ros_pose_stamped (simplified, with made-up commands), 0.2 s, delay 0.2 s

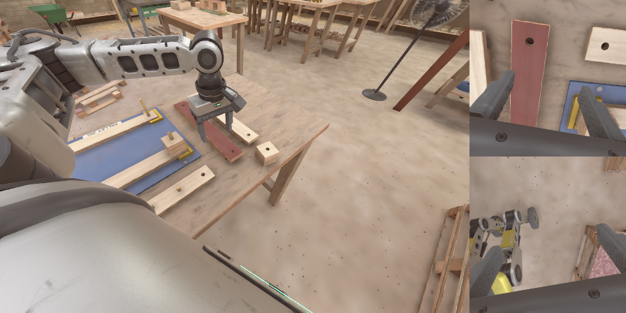R 262 -385 312, 0 0 -100, 0 -100 0, 110. L 385 250 112, 0 0 -100, -89 46 0, 76. Base. Head 29 52. Camera 106 36 434, 54 30 -78, 48 -88 0
right_pose: {position: {x: 0.2623, y: -0.3854, z: 0.3122}, orientation: {x: -1.000, y: 0.000, z: 0.000, w: 0.000}}
right_gripper: {position: 0.1100}
left_pose: {position: {x: 0.3852, y: 0.2504, z: 0.1121}, orientation: {x: 0.521, y: -0.853, z: -0.002, w: 0.001}}
left_gripper: {position: 0.0758}
base: {forward: 0.0000, left: 0.0000, turn_left: 0.000}
head: {pan: 0.499, tilt: 0.901}

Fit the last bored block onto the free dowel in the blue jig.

right_pose: {position: {x: 0.2623, y: -0.3855, z: 0.3122}, orientation: {x: -1.000, y: 0.000, z: 0.000, w: 0.001}}
left_pose: {position: {x: 0.4313, y: 0.1473, z: 0.0934}, orientation: {x: 0.487, y: -0.874, z: 0.000, w: 0.002}}
base: {forward: -0.0001, left: 0.0000, turn_left: 0.000}
